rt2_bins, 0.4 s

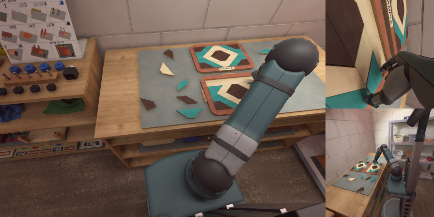R 468 -532 41, -22 -55 -81, 98 -11 -19, 44, tips 15 7 125, 15 89 125, 6 44 74. Base. Head -13 57. Camera 8 158 712, 53 -12 -84, -22 -98 0

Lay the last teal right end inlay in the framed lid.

0 126 128 128 127 128 128 142 128 128 128 128 126 128 128 128 128 128 128 128 128 128
